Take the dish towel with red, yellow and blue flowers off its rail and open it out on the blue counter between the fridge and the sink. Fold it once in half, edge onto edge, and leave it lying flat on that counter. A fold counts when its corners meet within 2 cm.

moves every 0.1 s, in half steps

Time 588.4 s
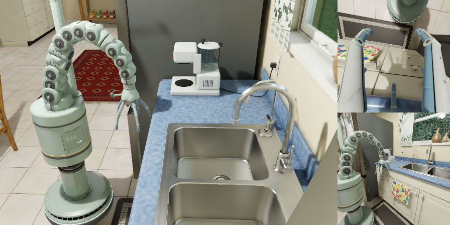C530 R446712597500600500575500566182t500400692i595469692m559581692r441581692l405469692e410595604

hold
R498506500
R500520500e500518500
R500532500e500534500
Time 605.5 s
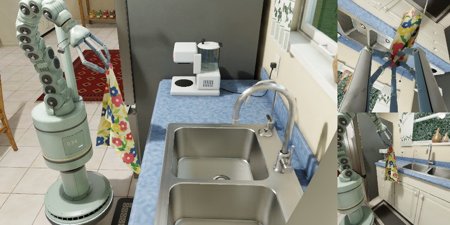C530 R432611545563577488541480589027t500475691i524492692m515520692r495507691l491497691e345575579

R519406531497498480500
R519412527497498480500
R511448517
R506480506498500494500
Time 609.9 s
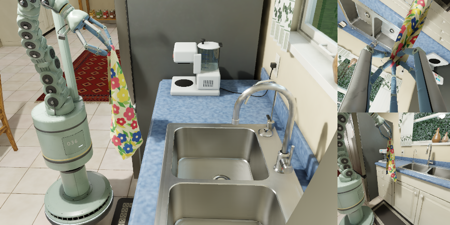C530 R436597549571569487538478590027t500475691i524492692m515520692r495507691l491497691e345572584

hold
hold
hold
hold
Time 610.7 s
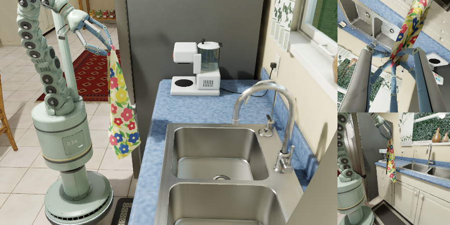C530 R436597549571569487538478590027t500475691i524492692m515520692r495507691l491497691e345572584

hold
hold
hold
hold
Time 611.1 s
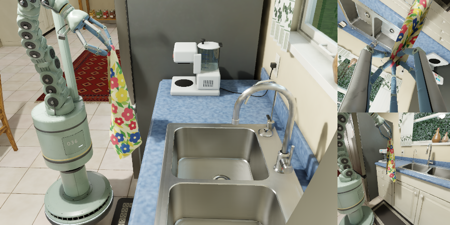C530 R436597549571569487538478590027t500475691i524492692m515520692r495507691l491497691e345572584

hold
hold
hold
hold
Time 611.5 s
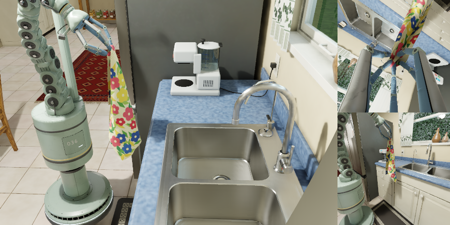C530 R436597549571569487538478590027t500475691i524492692m515520692r495507691l491497691e345572584

hold
hold
hold
hold
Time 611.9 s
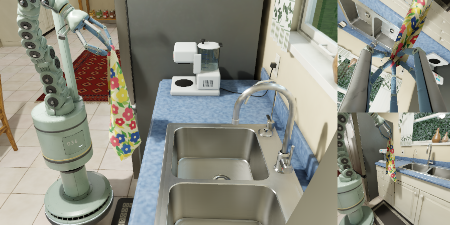C530 R436597549571569487538478590027t500475691i524492692m515520692r495507691l491497691e345572584

hold
hold
hold
hold
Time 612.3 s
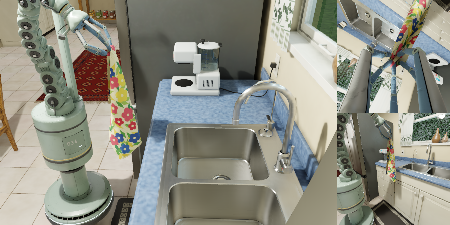C530 R436597549571569487538478590027t500475691i524492692m515520692r495507691l491497691e345572584

hold
R507496520490490502500
R514492539480480501500
R518490549474476499500
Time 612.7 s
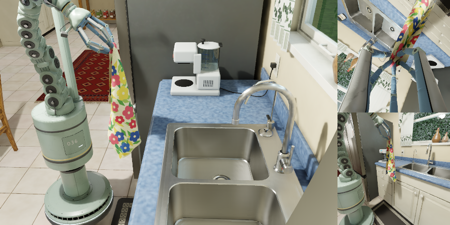C530 R438595554572568487530487595027t500475691i524492692m515520692r495507691l491497691e345571585

R520492549474476499500
R522492549476474499500
R524490547476474499500e500500506
R526494543476474499500
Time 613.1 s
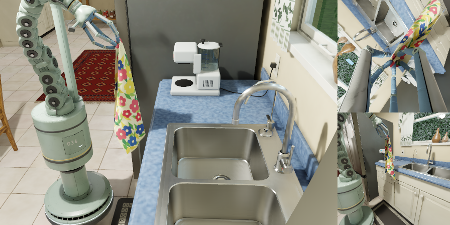C530 R443593564575566488512505599027t500475691i524492692m515520692r495507691l491497691e343570589

R528496545474476499500
R530496541474476499500
R532494542474476499500
R536496542474476499500
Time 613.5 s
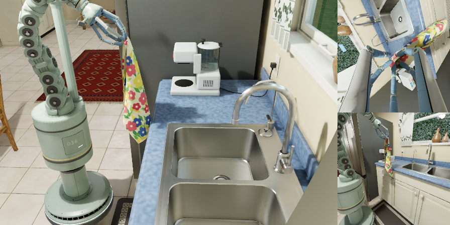C530 R450592573577563488495524597027t500475691i524492692m515520692r495507691l491497691e346570591

R536498544474478497500
R534498542474478497500
R536498542474476497500
R540498540474476499500
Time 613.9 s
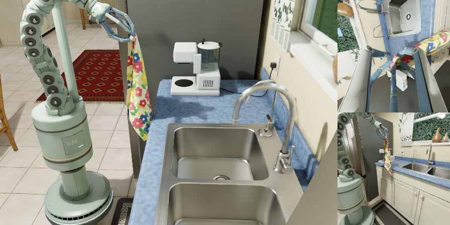C530 R457592582579560489480542588027t500475691i524492692m515520692r495507691l491497691e349570595

R538500538476478499500
R525498525486486497500
R508498508
hold
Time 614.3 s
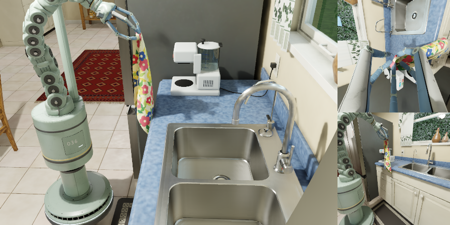C530 R462592586580559491473550582027t500475691i524492692m515520692r495507691l491497691e353570596

R500500500500500500500
R500500500
hold
hold
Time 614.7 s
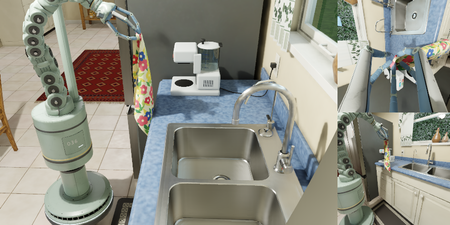C530 R462592586580559491473550582027t500475691i524492692m515520692r495507691l491497691e353570596

hold
hold
hold
hold
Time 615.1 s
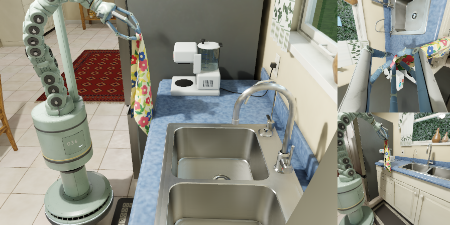C530 R462592586580559491473550582027t500475691i524492692m515520692r495507691l491497691e353570596

hold
hold
hold
hold
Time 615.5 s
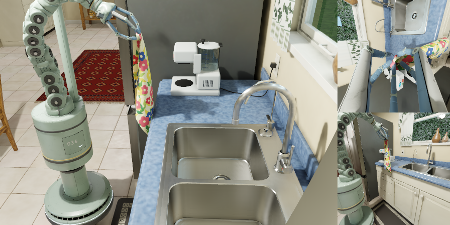C530 R462592586580559491473550582027t500475691i524492692m515520692r495507691l491497691e353570596

hold
hold
hold
hold
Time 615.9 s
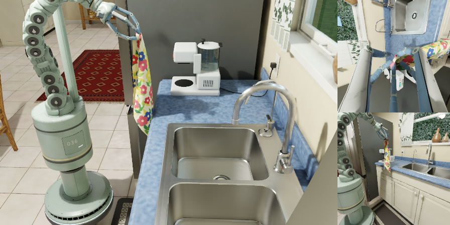C530 R462592586580559491473550582027t500475691i524492692m515520692r495507691l491497691e353570596

hold
hold
hold
hold
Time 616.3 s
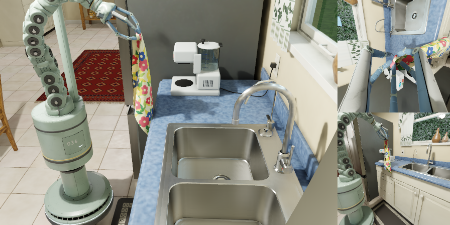C530 R462592586580559491473550582027t500475691i524492692m515520692r495507691l491497691e353570596

hold
hold
hold
hold
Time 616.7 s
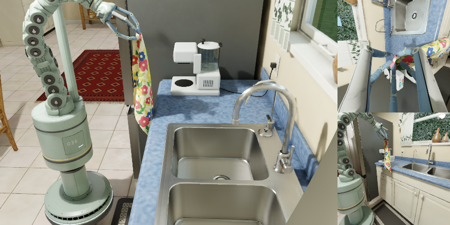C530 R462592586580559491473550582027t500475691i524492692m515520692r495507691l491497691e353570596

hold
hold
hold
hold
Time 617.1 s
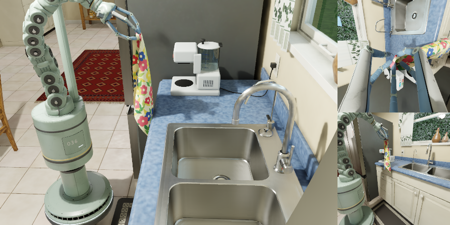C530 R462592586580559491473550582027t500475691i524492692m515520692r495507691l491497691e353570596

R502500500520512499500
R504500500540526496500
R506500498548532496500
R506498500548532496500
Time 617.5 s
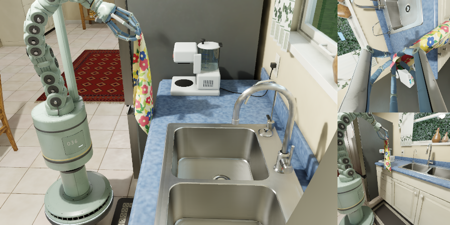C530 R463592586580559493490526596027t500475691i524492692m515520692r495507691l491497691e353569597

R508500500548532496500
R506500500548532496500
R506500500548530496500
R506500500548530494500
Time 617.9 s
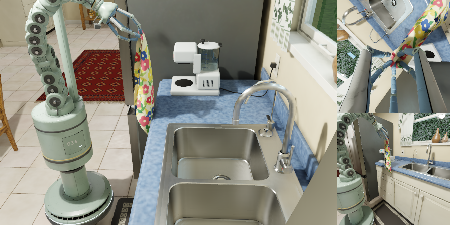C530 R464592587580559495513491599027t500475691i524492692m515520692r495507691l491497691e355569597

R506500500548532494500
R504500500548532496500
R506500500550532496500
R504500500546528496500
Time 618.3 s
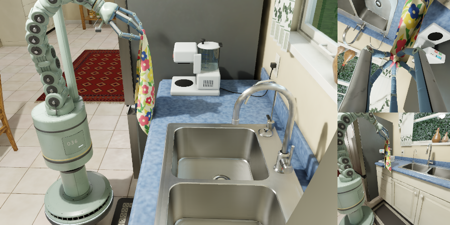C530 R465592587581558497532461586027t500475691i524492692m515520692r495507691l491497691e355569597

R502500500528518497500
hold
hold
R500500500500500500500
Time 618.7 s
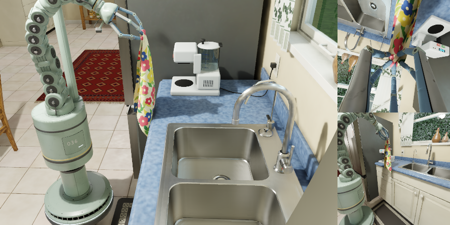C530 R466592587582557497538450578027t500475691i524492692m515520692r495507691l491497691e355569597

hold
hold
hold
hold
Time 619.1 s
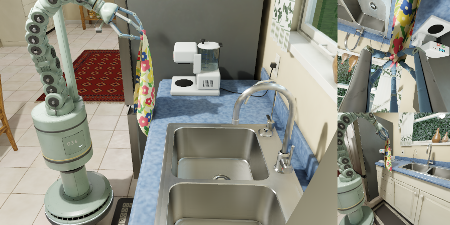C530 R466592587582558497538450578027t500475691i524492692m515520692r495507691l491497691e355569597

R502498502
hold
hold
hold
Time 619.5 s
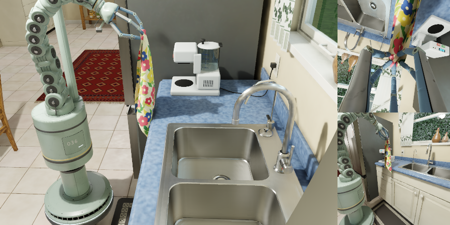C530 R466591587582558497538450578027t500475691i524492692m515520692r495507691l491497691e356569597

hold
hold
hold
hold
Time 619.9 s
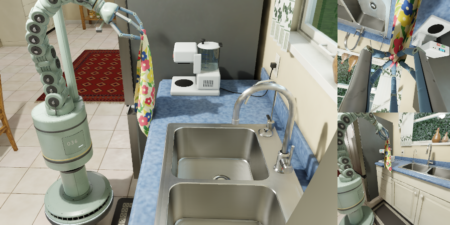C530 R466591587582558497538450578027t500475691i524492692m515520692r495507691l491497691e356569597

hold
hold
hold
hold
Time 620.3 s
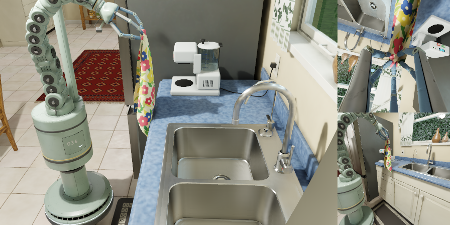C530 R466591587582558497538450578027t500475691i524492692m515520692r495507691l491497691e356569597

hold
hold
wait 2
R546504510496496498500
R591506520492492496500
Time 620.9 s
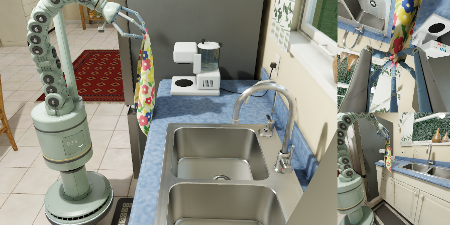C530 R472591588582557498536451580027t500475691i524492692m515520692r495507691l491497691e358569598

R617516526490490496500
R609516525490490494500
R605518525490490494500
R607524527488490493500
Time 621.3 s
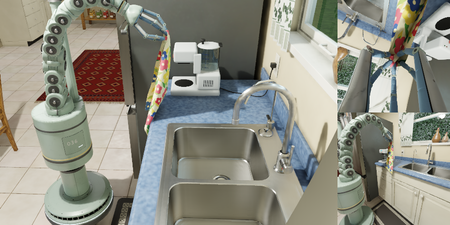C530 R495595594583555500528456585027t500475691i524492692m515520692r495507691l491497691e380573601

R603528527488490491500
R599536529486490491500
R597544531486490489500
R595550530486490489500
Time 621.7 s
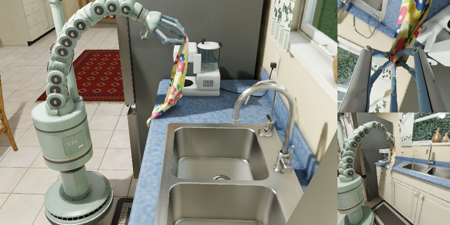C530 R516603600586551502520463591027t500475691i524492692m515520692r495507691l491497691e398580605

R591560528486488491500
R591564530486488491500
R585568532484488491500
R583570530480488489500
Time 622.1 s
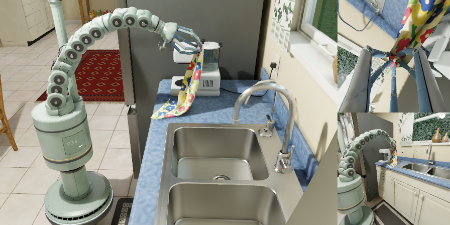C530 R535616607588547504510473596027t500475691i524492692m515520692r495507691l491497691e413590608

R579576530480488489500
R579582530480490489500
R571584527478490491500e555566523
R565586525478488491500e553572521
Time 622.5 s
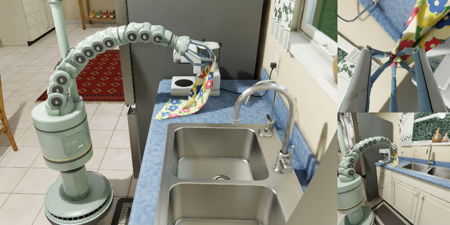C530 R551633613590543505500487599027t500475691i524492692m515520692r495507691l491497691e427603613

R561584525478488491500
R557582521478490491500
R551584520476488493500
R547582518476488493500
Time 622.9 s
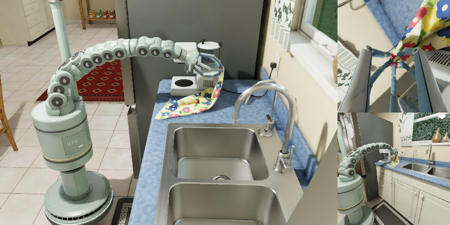C530 R563650617592539506491504600027t500475691i524492692m515520692r495507691l491497691e437618616

R541580518478490495500
R535574518478490495500
R527570515482492495500
R524568511486494497500
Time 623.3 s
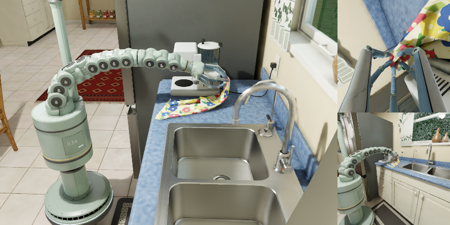C530 R570665620592538507485518597027t500475691i524492692m515520692r495507691l491497691e444631618

R519560513488494497500
R518560511488494497500e518550509
R514554507490496500500e514542507
R510550510490496500500r508489494e512532505
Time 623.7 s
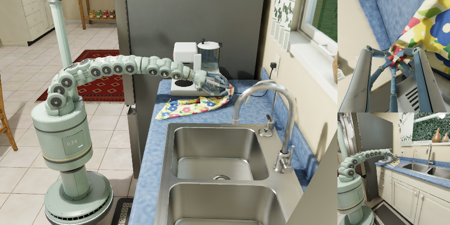C530 R573677621592538507482526595026t500475691i524492692m515520692r495507691l491497691e448640619

R508536510r509487493e506522506
hold
R499502512496500500500
R498500510
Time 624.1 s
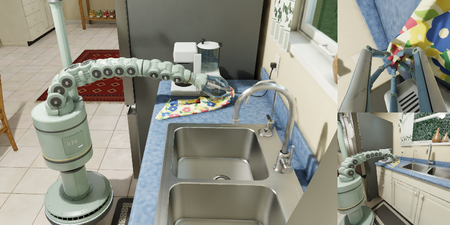C530 R574680622592538508481528594026t500475691i524492692m515520692r495506691l491497691e449644619

hold
hold
hold
hold
hold
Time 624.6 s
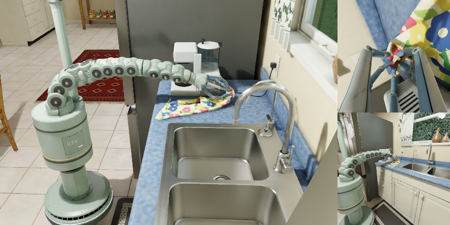C530 R574680622592538508481528594026t500475691i524492692m515520692r495506691l491497691e449644619

Rt500487500i510497500m506509500r496506499l493498499
hold
Rt500486500i510497500m506509500r496506499l492498499
Rt500490500i511496500m507509500r496506499l490497501
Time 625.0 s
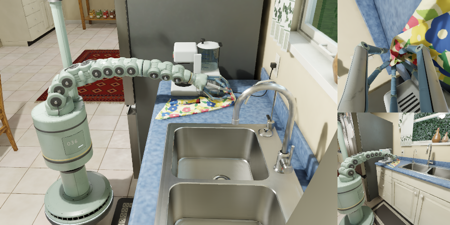C530 R574680622592538508481528594046t500459692i535489692m522530692r495507688l483495690e449644619

Ri510497500m506508500r496506499l489496501
Rr495506499l489496501
Rr494509502l489496501
Rr492512504l489496501
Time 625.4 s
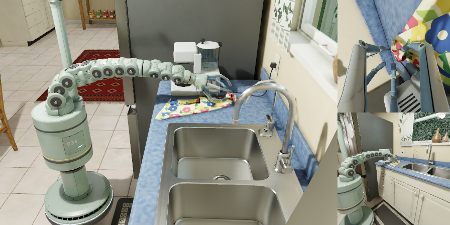C530 R574681621592538508481528594055t500454691i543486692m527537692r494508686l468490692e449644619

Rr490513505l489496500
Rr490514505l490497500
Rr490514505
Rr491512503
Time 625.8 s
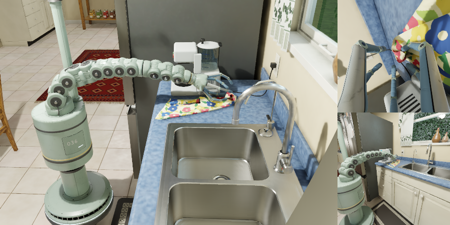C530 R574681621592538508481528594062t500454691i543486692m527537692r488517692l457486692e450644619

Rr494509501
Rr496506498l499500500
hold
Rr496506498
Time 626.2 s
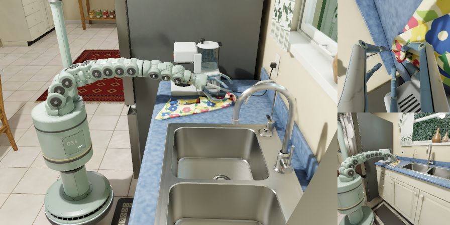C530 R574681621592538508481528594062t500454691i543486692m527537692r488516689l456486692e450644619

Rr495506499
Rr494508500
Rr492511502
Rr490514504
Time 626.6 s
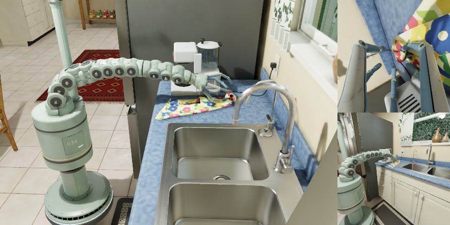C530 R574681621592538508481528594063t500454691i543486692m527537692r487518689l456486692e450644619

Rr490514504
R491480512r490514504
R482452509498502502500r491512502
R472430505498502504500r493509500
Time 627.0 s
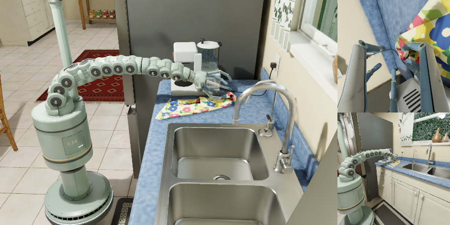C530 R572675621592538508481528594071t500454691i543486692m527537692r480527693l456486692e448640618

R464428500498502506500r496505498
R456432492500502508500r496505497
R449432482499504512500r495506498
R439428477499506516500r496506500
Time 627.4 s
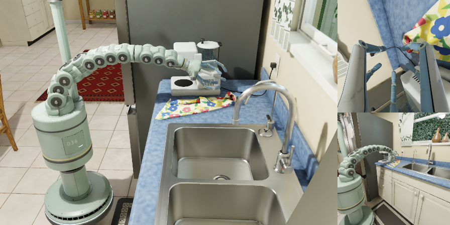C530 R563661619590543506480528594078t500454691i543486692m527537692r474536690l456486692e441624617

R429432475499506518500
R419436468499506518500
R414440464499508518500
R410454466499506522500
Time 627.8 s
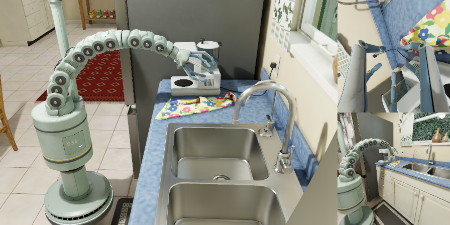C530 R545649613584554502482526595080t500454691i543486692m527537692r473538691l456486692e428606614

R414460464499506524500
R416468464501506526500
R416474464501506526500
R412474462501504526500
